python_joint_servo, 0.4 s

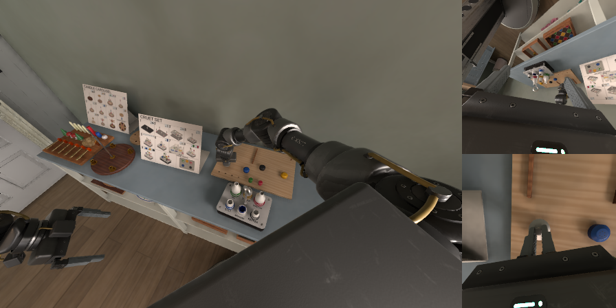R joints 72 15 -123 53 -44 -13 -15, 649 -271 55, 30 -16 -94, -49 -87 -1, 12. L joints 102 63 -119 126 -43 14 55, 389 249 319, -7 -57 -82, 99 -13 0, 110. Torso joints 893. Base. Camera 120 -34 814, 58 -29 -76, -45 -89 0
right.servo_j([1.252, 0.256, -2.149, 0.929, -0.762, -0.232, -0.262])
right.gripper.move(0.012)
left.servo_j([1.775, 1.101, -2.076, 2.202, -0.757, 0.251, 0.964])
left.gripper.move(0.110)
torso.move(0.893)
base.move(0.000, 0.000, 0.000)

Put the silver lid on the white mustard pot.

right.servo_j([1.373, 0.377, -2.119, 1.395, -0.872, -0.422, -0.152])
right.gripper.move(0.000)
left.servo_j([1.775, 1.102, -2.076, 2.202, -0.757, 0.251, 0.963])
